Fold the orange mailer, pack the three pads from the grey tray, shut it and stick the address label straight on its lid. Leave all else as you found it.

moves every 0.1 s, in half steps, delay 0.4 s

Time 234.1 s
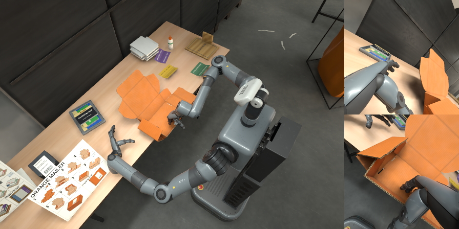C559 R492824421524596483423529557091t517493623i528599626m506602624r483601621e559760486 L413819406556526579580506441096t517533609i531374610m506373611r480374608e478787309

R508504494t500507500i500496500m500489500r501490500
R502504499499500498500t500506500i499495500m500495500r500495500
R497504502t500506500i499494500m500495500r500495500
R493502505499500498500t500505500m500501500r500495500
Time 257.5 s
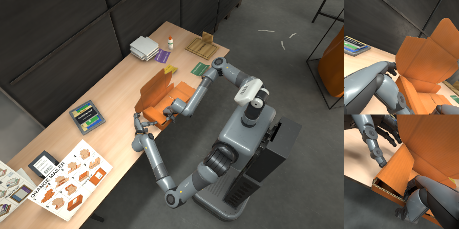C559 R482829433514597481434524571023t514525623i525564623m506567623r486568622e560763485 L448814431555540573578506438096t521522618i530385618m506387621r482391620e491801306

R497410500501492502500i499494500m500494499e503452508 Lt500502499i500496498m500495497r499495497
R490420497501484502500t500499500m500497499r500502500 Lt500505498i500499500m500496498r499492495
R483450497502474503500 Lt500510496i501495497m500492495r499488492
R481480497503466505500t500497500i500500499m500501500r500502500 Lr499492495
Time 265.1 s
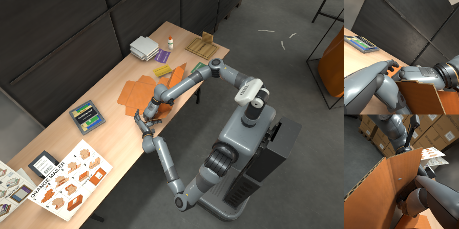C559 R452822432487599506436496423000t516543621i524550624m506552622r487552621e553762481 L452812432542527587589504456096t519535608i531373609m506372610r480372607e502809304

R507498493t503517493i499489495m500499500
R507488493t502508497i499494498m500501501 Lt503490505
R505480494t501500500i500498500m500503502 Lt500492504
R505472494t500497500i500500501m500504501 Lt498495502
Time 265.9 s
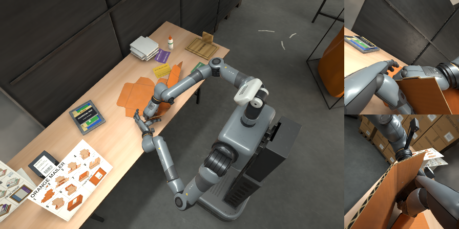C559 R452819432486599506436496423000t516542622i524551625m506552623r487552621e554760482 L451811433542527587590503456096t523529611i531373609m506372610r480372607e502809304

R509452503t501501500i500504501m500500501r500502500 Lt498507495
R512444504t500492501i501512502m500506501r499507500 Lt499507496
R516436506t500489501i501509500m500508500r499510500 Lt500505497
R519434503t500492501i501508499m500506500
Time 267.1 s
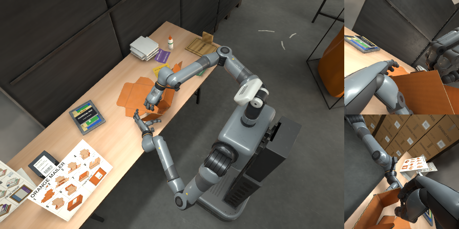C559 R460787433484599507436495423021t516528623i525566625m506565624r486565621e562745488 L451812433541527587590502457096t517534608i531373609m506372610r480372607e502810305

R500482507t500497500i500502500m500502500r500502500 L494498485
R500462514500502500500t500496500i500503500m500503500r500503500 L488498469
R503450525500510497500t500494500i500505500m500505500r500505500 L485498461
R507450534501518492500t500497500i500502500m500503500r500502500 L485496457
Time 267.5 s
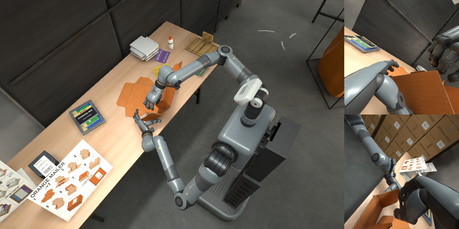C559 R461784433485599507436495423031t517523623i526571625m506571624r485571621e562744488 L451812433541527587590502457096t517534608i531373609m506372610r480372607e502810305

R511466541501526487500t500497500i500503500m500503500r500503500 L481494452
R515488539500532486500t500498500i500502500m500502500r500502500 L476492448
R516500537499534484500m500502500e515478504 L470486443
R516502537500534483500t500498500i500502500m500502500r500502500 L468482440
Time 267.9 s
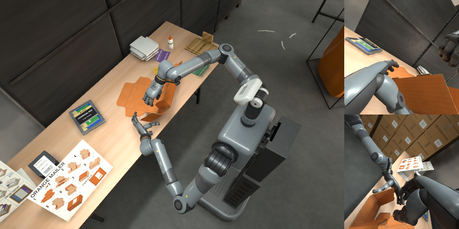C559 R461776437487599507432497426039t517519623i526575625m506574625r485575621e563741489 L448811427541527587590502457096t517534608i531373609m506372610r480372607e501806300

R515500536500534483500 L468482437
R517502535501534484500t500498500 L470482440500500500500
R515502536501534484500i500501500m500501500r500501500 L476486456
R516502537500534483500i500501500m500501500r500501500 L484490470
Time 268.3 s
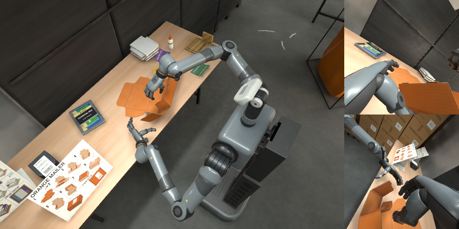C559 R465773446500600508417505444043t517517623i526577625m506577625r485577621e566736489 L443809415541527587590503456096t517534608i531373609m506372610r480372607e499798291

R516502537500534483500 L491494484
R516502537501534484500t500499500i500501500m500501500r500501500
R516502537501534484500i500501500m500501500r500501500
R518502536500532486500t500498500i500502500m500502500r500502500
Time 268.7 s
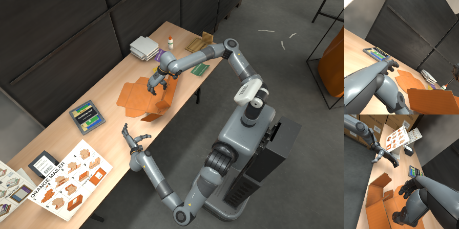C559 R469774454514599507407516467046t517515623i526578625m506578625r485578621e568733490 L437806404541527587590503456096t517534608i531373609m506372610r480372607e501795286

R518502536500532486500m500501500e503484498
R516504537500534483500i500501500r500501500
R518508536500534483500
R522516531500530483500t500502500i500498500m500498500r500498500
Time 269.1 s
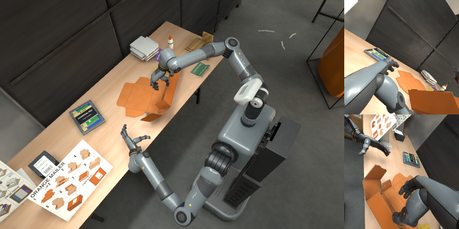C559 R473774462527596501404527492048t517514623i526579625m506579625r485579621e569731490 L436805402541527587590503456096t517534608i531373609m506372610r480372607e502795286

R523526518500518486500t500505500m500499500
R525538504499508488500t500503500m500498500
R524542496499502491500t500503500i500498500r500496500 L500500500
R521538495499500491500t501510499i499493499m500496499r501494500
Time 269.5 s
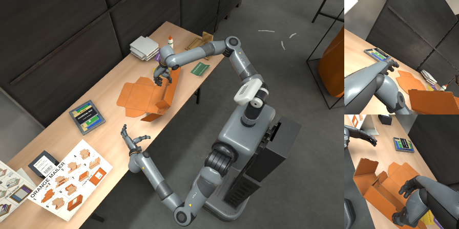C559 R476775468536593493408537513051t517513623i527580625m506580625r484581621e570729489 L436805402541527587590503456096t517534608i531373609m506372610r480372607e502795286

R514530495t500504500i500495500m500495500r500496500
R511524495499500496500t500503500i500495500m500493500r500495500
R509518496t499501501i500496501m500496501r500495500
R508514497499500498500t500505501i499493500m500494500r501493500
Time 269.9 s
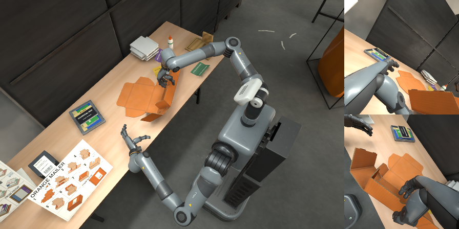C559 R482783470545589489414546521044t517517623i526578625m506578625r485577621e571731490 L436805403541527587590503456096t517534608i531373609m506372610r480372607e502795286

R506510498499500498500t500509500m500495500
R504508499t500505500i499494500m500492500r501493500
R504508499500500497500t500504500i499495500m500495500
Rt500503500i500495500m500495500r500495500
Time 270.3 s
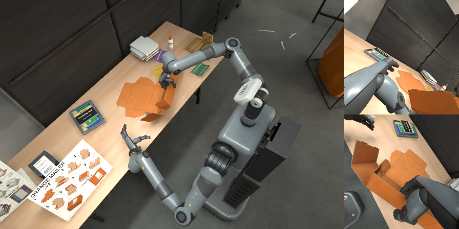C559 R485788469547587489415549521033t517522623i526571625m506572625r485571621e571733491 L436805403542527587590503456096t517534608i531373609m506372610r480372607e502795286

R502502499t500504500i500495500m500495500r500495500
Rt500504500i499494500m500495500r500495500
Rt500505500i499494500m500495500r500495500
Rt500505500i499494500m500494500r501494500
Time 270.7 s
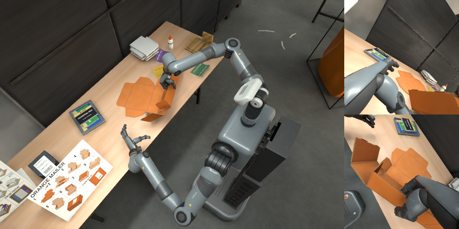C559 R486790469548587488416550521019t517528624i525564625m506565625r486564621e572734491 L436805403541527587590503456096t517534608i531373609m506372610r480372607e502795286

R500500500t500505500i499493500m500494500r500494500
Rt500505500m500494500r500495500
Rt500505500i500496499
Rt501511496i499492497m500497498r501494499
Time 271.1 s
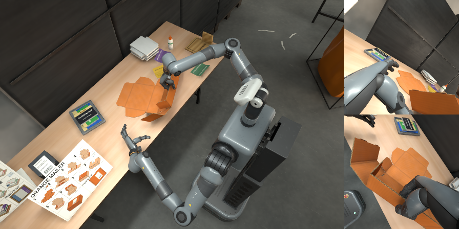C559 R486790469549587488416550521007t517534624i524558625m506558625r486558621e571734491 L436805403541527587590503456096t517534608i531373609m506372610r480372607e502795286

Rt503522491i499487494m500495496r500496498
Rt504530485i499482492m500492495r500494497
hold
Rt504529486i498482492m500492496r500496498
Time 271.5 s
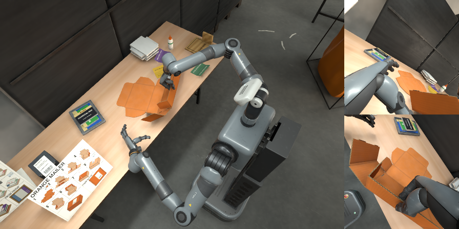C559 R486790469549587488416550521001t517536624i524553626m506554626r487553622e571734491 L436805403542527587590503456096t517534608i531373609m506372610r480372607e502795286

hold
hold
hold
hold
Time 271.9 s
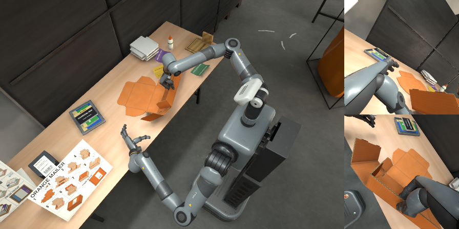C559 R486790469549587488416550521000t517539623i524552625m506553624r487552621e571734491 L436805403541527587590503456096t517534608i531373609m506372610r480372607e502795286

hold
R512508496500500503500
R525516494501500504500
R536522492502500506500e538498512
R539528490503500508500e542496512
R538532491503500508500
R536534492502500506500
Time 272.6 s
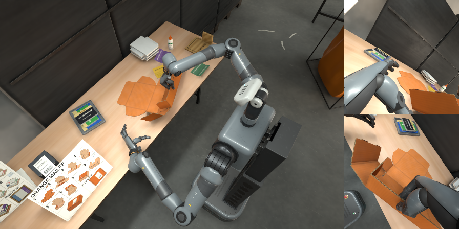C559 R486791469548587488415549521000t517539623i524552625m506553624r487552621e573734492 L436805402542527587590503456096t517534608i531373609m506372610r480372607e502795286

R533534492500500507500
R531538493500500507500
R530540494503500508500
R527542493503500508500
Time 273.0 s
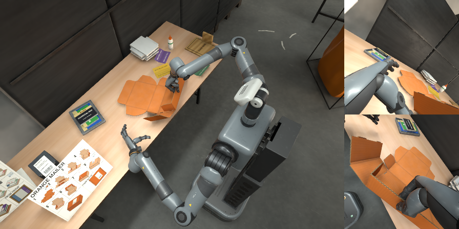C559 R493796467543589490413545521000t517539623i524552625m506553624r487552621e581734495 L436805403542527587590503456096t517534608i531373609m506372610r480372607e502795286

R524542493503500508500
R521544495502500506500
R519544496502500506500
R517544496500500507500
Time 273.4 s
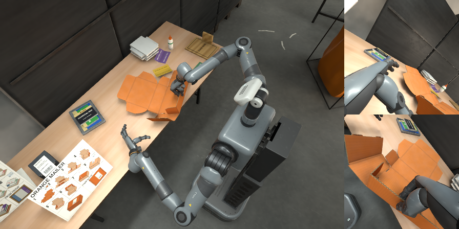C559 R500805465537592491410538522000t517539623i524552625m506553624r487552621e589737496 L436805403542527587590503456096t517534608i531373609m506372610r480372607e502795286

R512536496502500506500
R508526497501500504500
hold
R502506499t505529486m500493497
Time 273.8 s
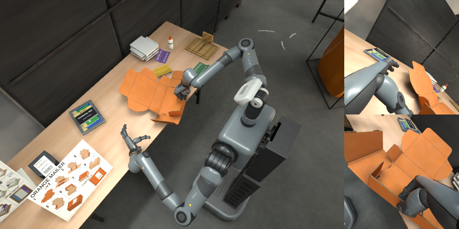C559 R505814464532595493408533522000t517538623i524552625m506552624r487552621e594740497 L436805402542527587590503456096t517534608i531373609m506372610r480372607e502795286

hold
hold
Rt504523491i499486494m500495498r500498499
Rt501508497i500495498m500498499r500499500
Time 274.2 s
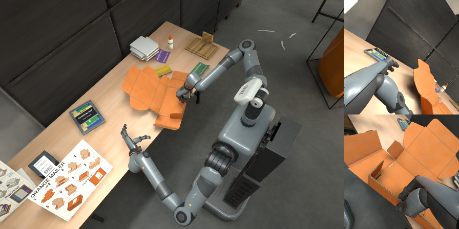C559 R506820464527596493407528522000t517538623i524552625m506552624r487551621e597743498 L436805403542527587590503456096t517534608i531373609m506372610r480372607e502795286

Rt500499500i500501500m500501500r500501500
Rt500499500i500501500r500502500
Rt500499500i500502500m500502500r500503500
Rt500499500i500503500m500503500r500503500
Rt500496499i501508500m500507500r499507500
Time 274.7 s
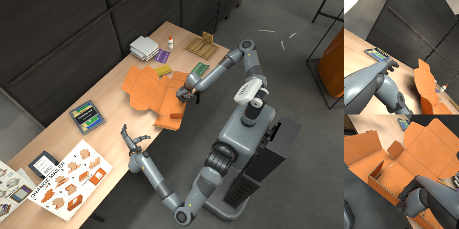C559 R506820464527596493407528522000t517537624i524553625m506552624r487551621e597743498 L436805403541527587590503456096t517534608i531373609m506372610r480372607e502795286

Rt500493499i501511499m500509500r499508500
Rt500493499i501508499r499508500
Rt500494500i500503500
hold
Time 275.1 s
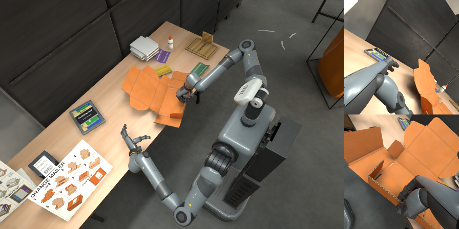C559 R507820464528596493407529523004t517534624i524555625m506554624r487554621e597743498 L436805402541527587590503456096t517534608i531373609m506372610r480372607e502795286

R506510501499500496500
R513522501499502491500t500503500i500498499m500499500r500499500
R513526501499504491500t500504500i500498499m500500501
R508524501499502491500t501510498i500495498m500498499r501494500
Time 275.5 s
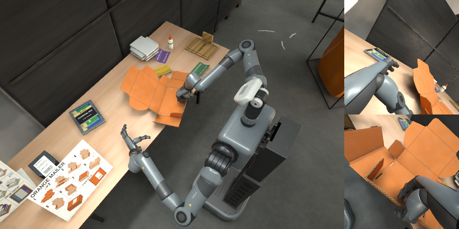C559 R507820464528596493407529522021t517526623i525564625m506563624r486563621e597743498 L436805402541527587590503456096t517534608i531373609m506372610r480372607e502795286

R504522499499502491500t502518495i499491497m500496498
R503522498497500492500t503525491i499486495m500493497e482502498
R502520499498500494500t503523491i499486495r500499500
R498514501t502516494m500495499r500499500
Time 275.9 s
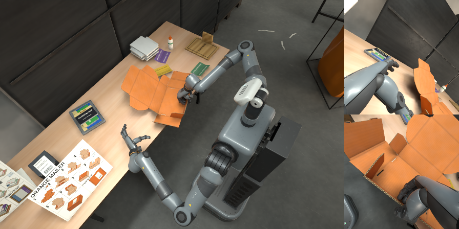C559 R509825464533594491409534524018t517528623i525562624m506563625r486562621e596745498 L436805403541527587590503456096t517534608i531373609m506372610r480372607e502795286

Rt502516494i499490497m500497499
R501512502t502518493i499489497m500497499r500498500
Rt502519492m500497499r500497500
Rt502521492i499489496m500496499
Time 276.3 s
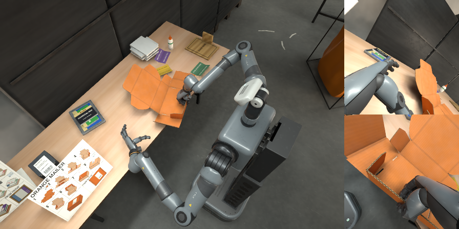C559 R508827464537592490411538524001t517539620i524555622m506557622r486557621e593745498 L436805402541527587590503456096t517534608i531373609m506372610r480372607e502794286

hold
hold
hold
hold
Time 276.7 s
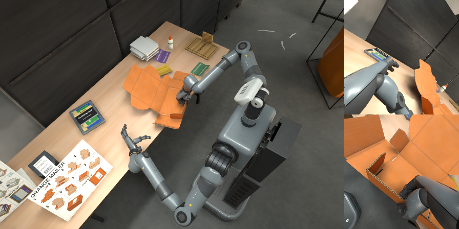C559 R508827464536593490410538524000t517538621i524553622m506555622r487555621e592745498 L436805402541527587590503456096t517534608i531373609m506372610r480372607e502794286

hold
R498512487499502496500
R488512472499506496500
R482512461498508497500
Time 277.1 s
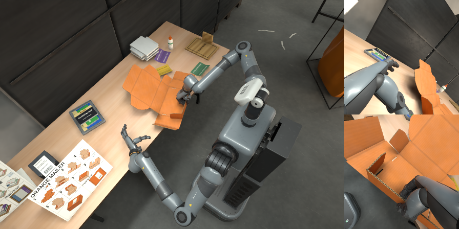C559 R508827464536593490410537524000t517538621i524553622m506554622r487554621e592745498 L436805402541527587590503456096t517534608i531373609m506372610r480372607e502794286

R480512458498510497500
R479512456500510497500
R479512456500510497500
R480512458498508497500i499491497m500496498r500496498
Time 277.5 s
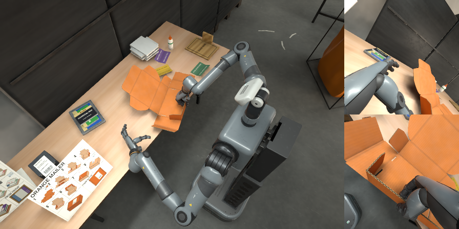C559 R506827460536593489411538527000t516538621i524553622m506554622r487554621e590746497 L437805403541527587590503456096t517534608i531373609m506372610r480372607e502794286

R480512458498508497500
R479512456499510498500
R479512456500510497500e459510487
R480512458499510496500e458508485
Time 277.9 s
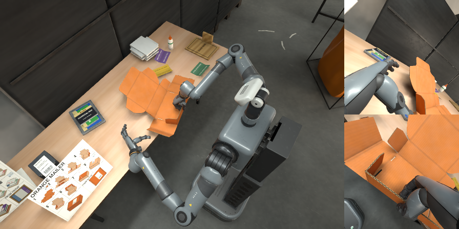C559 R501827452535593487414538533000t516538621i524553622m506555622r487554621e583749496 L437805402541527587590503456096t517534608i531373609m506372610r480372607e502794286

R480512458499510496500e457508484
R480512458498510497500
R480512460498508497500
R482512464499508496500
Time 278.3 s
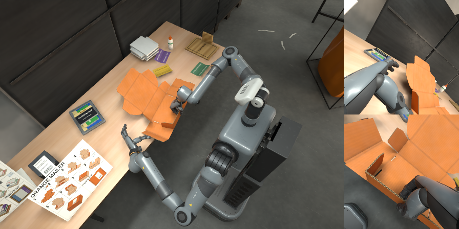C559 R497827444534593484416537538000t516538621i524553622m506554622r487553620e575751494 L437805402541527587590503456096t517534608i531373609m506372610r480372607e502794286

R485512469500506497500
R493512480499504498500
R499510491498502497500
R502510496
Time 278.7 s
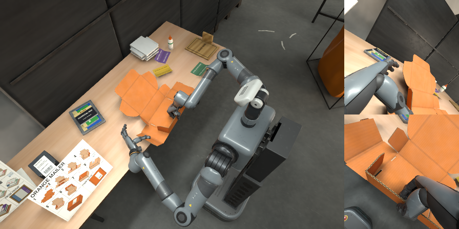C559 R492827435533593481419538545000t516537622i524553622m506554622r487553620e566753491 L437805402541527587590503456096t517534608i531373609m506372610r480372607e501795286

Rt504521491m500495497r500498499
L500500497t500498502i500502502m500502502r500502501
R502508496500500500500 L510496486501498494500t500497502i500502501m500501500
R504504495501500502500 L519492472503498490500i500502502m500501502r500503502
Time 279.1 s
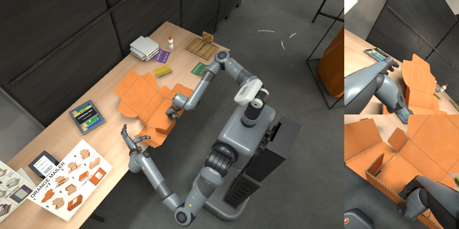C559 R490827432532593481420537547000t516538622i524553622m506554622r487553620e563754489 L437805402541527587590503456096t517534608i531373609m506372610r480372607e501795286

R504502495504498502500 L536486453505500487500t500496505i499504504m500504504r500504504
R504500495504498502500 L548482440508500480500t500496503i500503502m500501501r501505504
R502500496501500502500 L562482435508498477500t500500501i500502502m500502502r500501501e576482455
Rt503522491i499489496m500494497 L572484435510498476500t500496502i499506504m500506504r501505504
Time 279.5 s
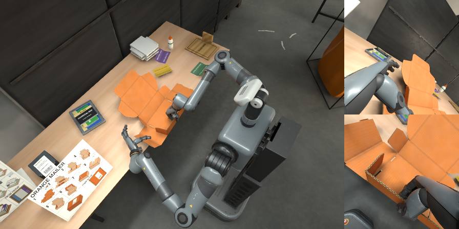C559 R490827432531593481420537547000t516538621i524553622m506554622r487553620e563754489 L437805401541527587590501457096t517533609i531374610m506373611r480374608e503794284

L583492444509500474500t500491505i499505504m500511508r501505504
Rt502515495i499492498m500495499r500499500 L590502454507500475500t500489506i499508505m500512508r501508505
Rt503516494i499492497m500495498 L592508465508500477500m500505503r501506504
Rt503520492i499490496m500494497 L594516471510500479500t500495502i499507504m500506503r501506503e601490488
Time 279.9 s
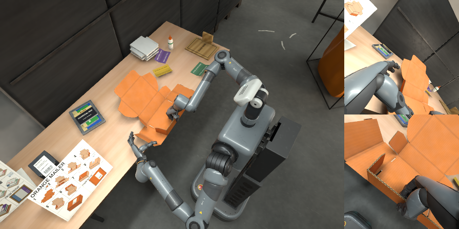C559 R490827431529594483419534548000t517538621i524553623m506554621r487553620e563753489 L447801389543517589590491458096t517529613i531378613m506375613r480378611e515792275

R503502500t503523491i499489495r500498499 L592528478509500481500t500497501i500504503m500505503r501505503
L583544483506502484500t500496502i500504503r501505503
L554570497504502488500t500496502i499505503m500504502r500504503
L523592508t499498500i499507503m500504501r500503502
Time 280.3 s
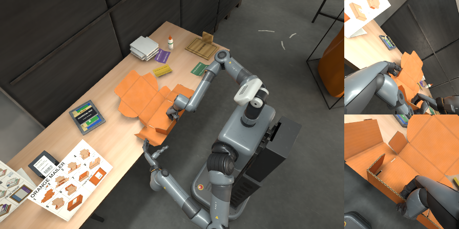C559 R490827431529594483419533548000t517537622i524553623m506553622r487553620e563753489 L468800378543502590588476459096t517518619i530386618m506387621r481386617e537789268

Rt503519492i499491496r500499500 L506602515t500490502i499511504m500505501r500502501
Rt503521491i499490495 L503600515t500499501i500501500m500499500e491542529
Rt503522490i499489495m500493496 L501592516t500495502i500502501m500501500
Rr500498499 L497580517t500503500i500496499m500498500
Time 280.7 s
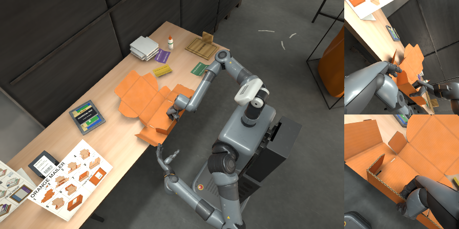C559 R491827432528594483419533548000t517538622i524553623m506554622r487552620e563753489 L483812376543494590585469458096t517514621i529391622m506392624r482391621e554789269

L484550523t500503499m500499500
L474520526i500498499
L471504525
L477498519
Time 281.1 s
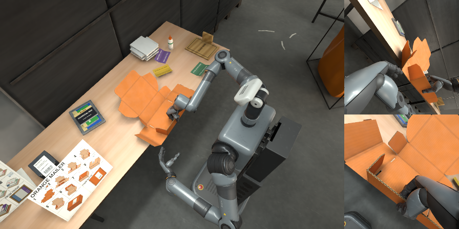C559 R491827432529594483419533548000t517538622i524553623m506553622r487553620e564753489 L483832379543494590585469457096t517510623i529396624m506394625r482393621e553799276

L486498512
hold
hold
hold
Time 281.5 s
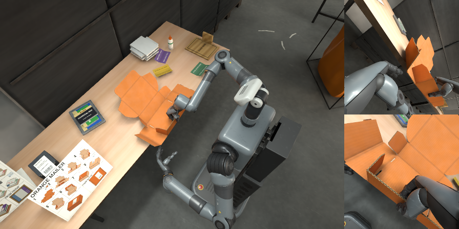C559 R491827432529594483419533548000t517538622i524553623m506553622r487552620e564753489 L478836385543494590585469457096t517514621i529397625m506393625r482393621e548804280

L505484497497500502500
L509466496492502503500
L509456499491504504500
L508452504489504505500
L506450513487504506500i500496499
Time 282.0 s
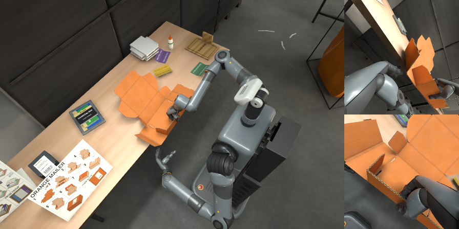C559 R491827432529594483419533548000t517538622i524553623m506553622r487552620e564753489 L477836385543494590585469457096t517514621i529398625m506393625r482393621e546805281

L508450519489506508500i500495499e456450465
L513454525489508508500
R500506503 L512460531491506509500i500497499
R491502509t503520493i499491497r500499500 L490480531498506514500t500504498i501494496m500497498r500497498
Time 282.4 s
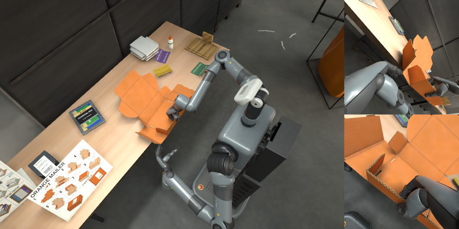C559 R491827431528594483418533548000t517537622i524553623m506553622r487552620e563753489 L479828385545502589585469458096t517514621i529397624m506393625r482393621e543797274

R483502514t503521492i499490497 L466502531504506524500t500500501i500497498m500499499r500500499
R478502518t503523491i499489496 L451514534509508528500t500505498i501490494m500494497r499494497
R478502518m500493496r500498499 L446518535509508528500t500508496i501488491m500491495r499492495
R479502519t503523490i499489495 L446518535508506529500i502485489r499491495
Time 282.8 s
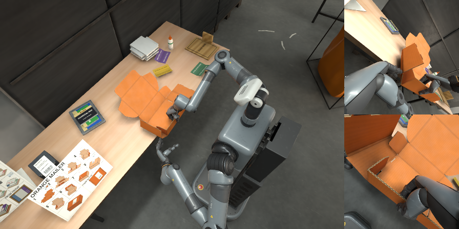C559 R491827432529594483419533548000t517538622i524552623m506553621r487552620e563753489 L482819390549513586585470457096t517514621i529393623m506393625r482393621e533787267

R483504517 L448516534509506530500t500508496i501490489m500494496r499494496
R488502511 L451514532508508529500t500506497i501489488m500495496r499495496
L455514529507506527500t500506497i501491490m500495496r499495496
L464512522507504520500i501495496
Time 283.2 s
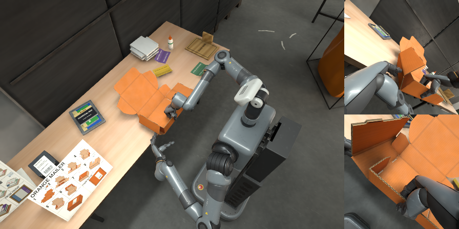C559 R487827435529594483419533548000t517537622i524553624m506552621r487551620e563753489 L473821397551517585586489451096t517518619i530386620m506387622r481387618e527798276

L477508516504504512500i500501501
L489504508502502506500i500502503
L495502503500500503500i500503504
Li500503505
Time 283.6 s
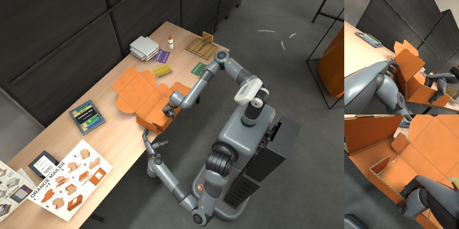C559 R484827437529594483419533548000t517537622i524553624m506552621r487551619e562753488 L462824404550523583584511446096t517526616i532373606m506380616r481380612e522808288

L501500502
Li499505505
Li499506505
L493502507499500498500t500501499m500499499r500499500
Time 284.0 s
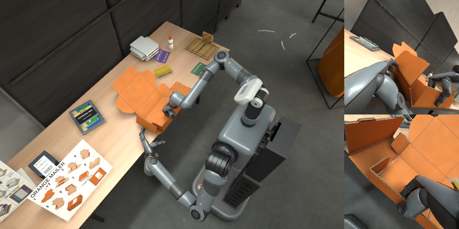C559 R484827437529594483419533548000t517538622i524553624m506552621r487551619e562753488 L459825406550524583582517446096t517529614i532372607m506378615r480378611e520811293

L480500517497498495500i499506504
L460498530494496492500t500501498i500504502m500498498r500498498
L439494542493494490500m500498499e433486523
L425490550491492491500t500502497i500498498m500497498r500497497
